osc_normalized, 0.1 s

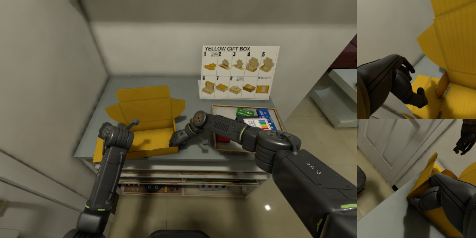R 495 3 777, -2 8 -100, -22 97 8, 2, tips 14 36 103, 14 51 104, 4 51 103, -11 50 101, -23 50 91. L 505 265 892, 35 4 -94, -47 -86 -21, 25, tips 14 -13 90, 13 -66 91, 5 -36 62, -8 -34 55, -18 -33 50. Base. Camera 123 -1 1458, 63 0 -78, 0 -100 0

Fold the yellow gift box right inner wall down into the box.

[-0.001, -0.003, 0.000, 0.000, 0.000, 0.000, 1.00, -0.004, -0.014, 0.020, 0.001, 0.007, 0.006, -0.001, 0.006, 0.005, 0.000, 0.000, 0.000, 0.000, 0.000, 0.000, 0.000, 0.000, 0.000, 0.000, 0.000, 0.000, 0.38, 0.000, 0.000, 0.000, 0.000, 0.000, 0.000, 0.000, 0.000, 0.000, 0.000, 0.000, 0.000, 0.000, 0.000, 0.000, 0.000, 0.000, 0.000]
